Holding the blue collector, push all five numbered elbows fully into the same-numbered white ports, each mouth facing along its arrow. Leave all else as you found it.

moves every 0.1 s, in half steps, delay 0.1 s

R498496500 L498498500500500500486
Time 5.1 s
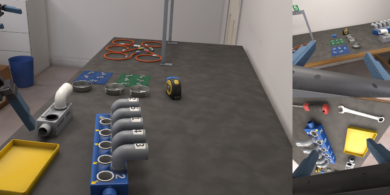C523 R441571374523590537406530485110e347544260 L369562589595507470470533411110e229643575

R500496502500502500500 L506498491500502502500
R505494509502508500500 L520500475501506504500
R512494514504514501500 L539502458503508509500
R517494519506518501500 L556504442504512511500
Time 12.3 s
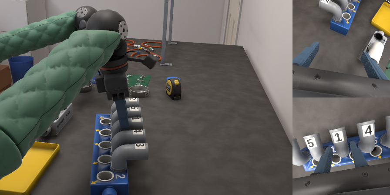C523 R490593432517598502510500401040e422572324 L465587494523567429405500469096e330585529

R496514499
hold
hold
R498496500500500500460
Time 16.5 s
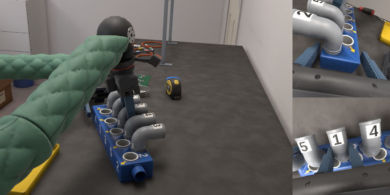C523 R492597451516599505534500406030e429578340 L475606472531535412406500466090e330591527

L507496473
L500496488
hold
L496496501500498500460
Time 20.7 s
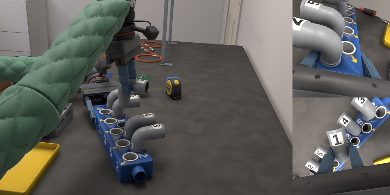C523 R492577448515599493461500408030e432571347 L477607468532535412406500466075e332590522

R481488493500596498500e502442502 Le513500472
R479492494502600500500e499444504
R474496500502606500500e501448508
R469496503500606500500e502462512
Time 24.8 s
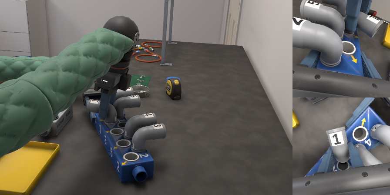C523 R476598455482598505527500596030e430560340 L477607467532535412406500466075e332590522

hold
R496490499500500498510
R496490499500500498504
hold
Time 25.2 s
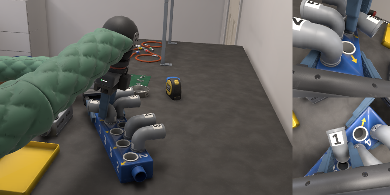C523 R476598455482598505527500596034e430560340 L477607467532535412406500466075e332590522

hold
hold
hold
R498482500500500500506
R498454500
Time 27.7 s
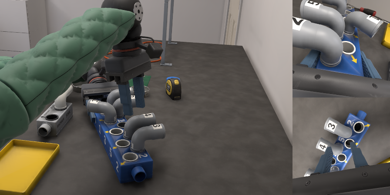C523 R497582428516599493458500409040e424557326 L477607467532535412406500466075e332591522

R512506478498412500500
R509510483498430500500
R506514487500446500500 L496502501
R502510490500470500500
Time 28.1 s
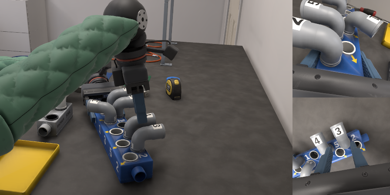C523 R500584423517598503515500401040e420559320 L477607467532535412406500466075e332591523

R499502496500488500500
hold
hold
hold
R498508500 L496504501
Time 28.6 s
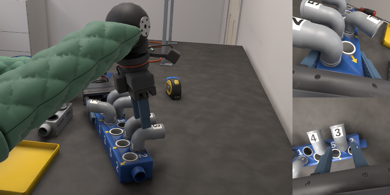C523 R501586422516598506534500406040e419560318 L477607467532535412406500466075e332591523

R498524502 L496506499
R496540501e498500500 L496508499
R496546499 L496512499502500500500
R496540499 L496514501
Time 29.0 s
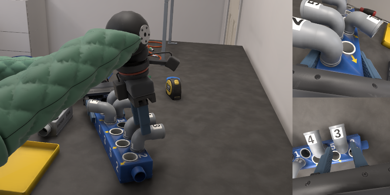C523 R501591422516599506534500406040e419560317 L477607467532535412406500466075e332591522

R498532500500500500460
R498516500
hold
hold
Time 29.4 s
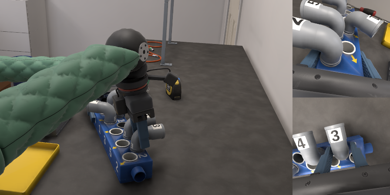C523 R501599422516599506534500406032e418561316 L477607467532535412406500466075e332590522

R498494500500508498500
R498492498500544500500
R499490494500582500500
R499488494500604500500
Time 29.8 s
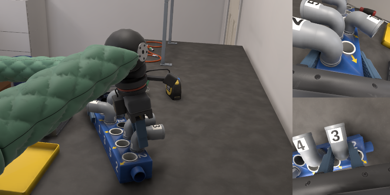C523 R501599421517598504522500402030e419561317 L477607467531535412406500466075e332590522

R497488493500610500500
R495490493500612500500
R493490495502612498500e517494533
R491488494502616498500e517490533
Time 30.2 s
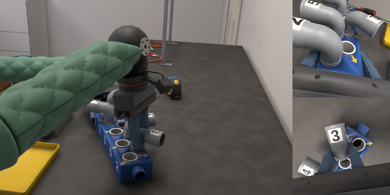C523 R500598420514599490447499415030e421561322 L477607467532535412406500466075e332591522

R488488496500618498500 L496514499
R488490498500618500500
R490490500502618500500
R489490502502616500500
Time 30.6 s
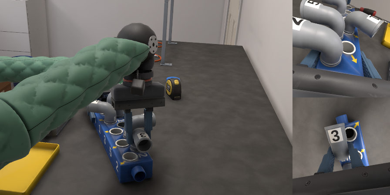C523 R499597419503598483401500484030e424560326 L477607467532535412406500466075e332591522

R489490504500614498500
R491490507500612498500
R493492507502612500500e503496509
R493494507502610500500
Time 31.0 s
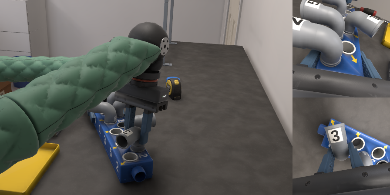C523 R497596419490598486422501563030e425560329 L477607467532535412406500466075e332591522

R495492507500612500500 L496514499
R496492510500612500500
R498490510502612498500
R499484508500604498500
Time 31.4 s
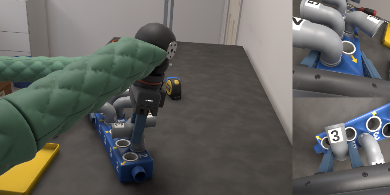C523 R496596421482598498493500600030e424560327 L477607467532536412406500466075e332591522

R501470506500586500500 L496510501
R499462504500558500500 L496508501500500500500
R498472502502532500500
R498488500
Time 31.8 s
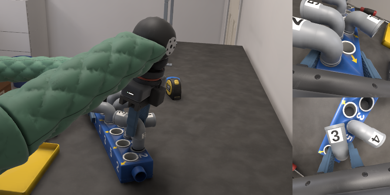C523 R497591422485599509552500585030e423560324 L477607467532535412406500466075e332591522

hold
hold
hold
hold
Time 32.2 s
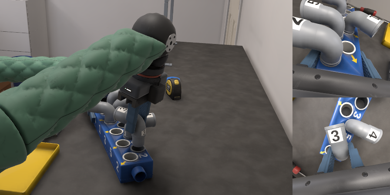C523 R497590422486598510556500583030e422560323 L477607467532535412406500466075e332591522

hold
R496498501
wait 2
R498464500500496500500 L496500499498500500500
R498434500500490500500e514482527 L496492499498500500510
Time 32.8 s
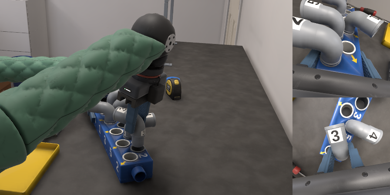C523 R497590422486598510556500583030e422560323 L477607467532535412406500466075e332591522

R496426499498486500500 L496492499498500500509
R492436501498482500500
R487460506500480500500 L494492499
R483478515500476500500
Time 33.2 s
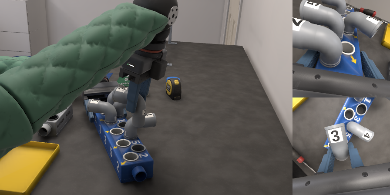C523 R496576423485598508546500589030e424557326 L477607467532535412406500466084e332590523

R475492526500474500500 L493496507494500497500
R470496536500476500500 L491498515492500497500
R462498544500476500500 L489498520490500496500
R457496550500474500500 L489494516490500496460
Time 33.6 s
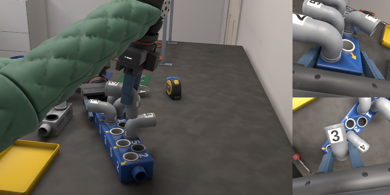C523 R491575429483598505530500596030e425556329 L476607469532531411406500466084e331592523

R460496548500474500500 L492496511494500497460
R467496539500476502500 L493496503498500500460
R473502530500478502500 L496494499500500500460
R478510523500480500500e509500522 L496496499500500500490
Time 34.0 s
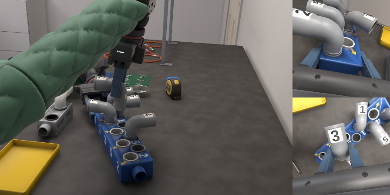C523 R484575438482598501511501599030e427556334 L475607471533527410406500466075e330595525

R488532510502484500500e504502511 L496496497500500500490
R495550503502488500500 L494496499500500500490
R498556498 L496500499502500500500
R498546500 L496504499
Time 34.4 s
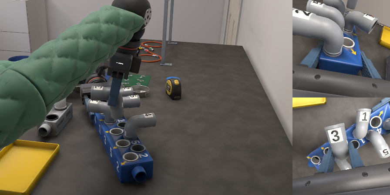C523 R482584440482598500500500600030e427557335 L475607471533527410406500466075e330595525

R496524499 L496506499
hold
R498498500
hold
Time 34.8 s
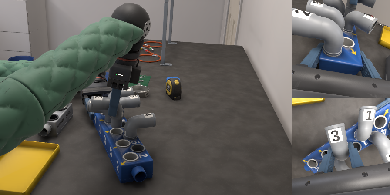C523 R482589440482598500501500600030e427558334 L475607471533527410406500466075e330595524

hold
hold
R496504501
R496512501498498498500
R498512500
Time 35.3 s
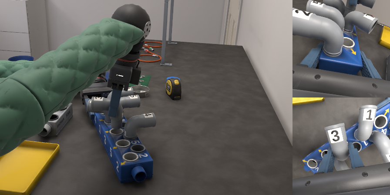C523 R482590440482598500501500600030e427558334 L475607471533527410406500466075e330595524

R498508500
R498508500
R498510500
R498514500
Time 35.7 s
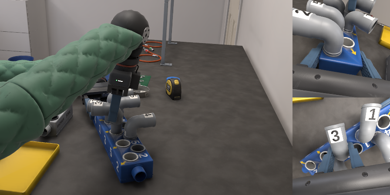C523 R482593440483598499500501600030e427559333 L475607471533528410406500466075e330595524

R498522500
R498526500
R498530500500500502500
R498530500
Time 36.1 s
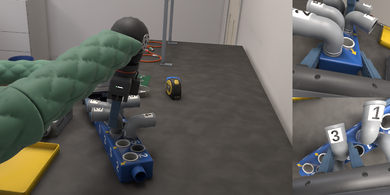C523 R482597440483599499500501600030e427560333 L475607471533528410406500466075e330595524

R498532500
hold
R498516500
R498506500
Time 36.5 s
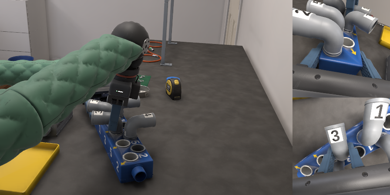C523 R482599440482598500500500600030e427561333 L475607471533528410406500466075e330595524

R498494500
R498492500500500498500
hold
hold
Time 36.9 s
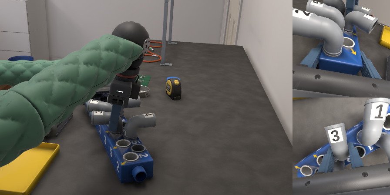C523 R482599440482598499500500600030e427561333 L475607471533528410406500466075e330595524

R496492499500500500510
R498492500500500500504
hold
hold
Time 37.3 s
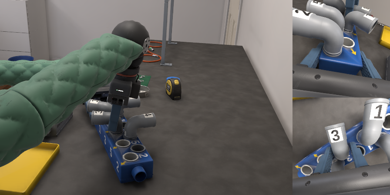C523 R482598440482598499500500600040e427561333 L475607471533528410406500466075e330595524

hold
hold
R496492499500500500506
R496470501
R498444502500498498500
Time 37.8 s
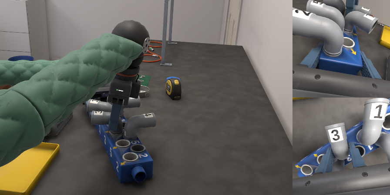C523 R482598440482598499500501600034e427561333 L475607471533528410406500466075e330595524

R498432500500482498500
R496434497500462500500e510482526
R495452503498440500500
R496472512498422500500
